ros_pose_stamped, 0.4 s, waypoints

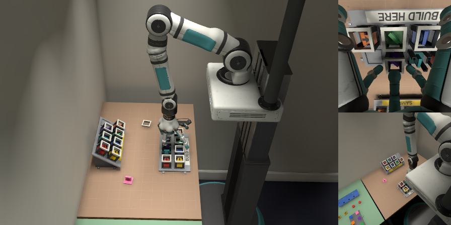R 335 -11 915, 0 0 -100, 82 57 0, 101, tips 0 -119 127, 111 -36 129, 22 29 147, 12 -17 93, -35 -12 147. Base. Camera 361 1300 2219, -1 -76 -65, -100 0 3
pose: {position: {x: 0.3350, y: -0.0111, z: 0.9146}, orientation: {x: 0.462, y: 0.887, z: -0.001, w: 0.000}}
gripper: {position: 0.1012}
thumb: {thumb_x: 0.0000, thumb_y: -0.1186, thumb_z: 0.1274}
index: {index_x: 0.1113, index_y: -0.0361, index_z: 0.1295}
middle: {middle_x: 0.0218, middle_y: 0.0294, middle_z: 0.1472}
ring: {ring_x: 0.0121, ring_y: -0.0167, ring_z: 0.0928}
little: {little_x: -0.0353, little_y: -0.0116, little_z: 0.1473}
base: {forward: 0.0000, left: 0.0000, turn_left: 0.000}

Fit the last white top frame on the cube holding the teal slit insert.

pose: {position: {x: 0.3775, y: 0.0263, z: 0.9362}, orientation: {x: 0.498, y: 0.867, z: -0.002, w: 0.000}}
gripper: {position: 0.1017}
thumb: {thumb_x: 0.0000, thumb_y: -0.1189, thumb_z: 0.1274}
middle: {middle_x: 0.0217, middle_y: 0.0296, middle_z: 0.1472}
ring: {ring_x: 0.0120, ring_y: -0.0167, ring_z: 0.0928}
little: {little_x: -0.0353, little_y: -0.0116, little_z: 0.1472}
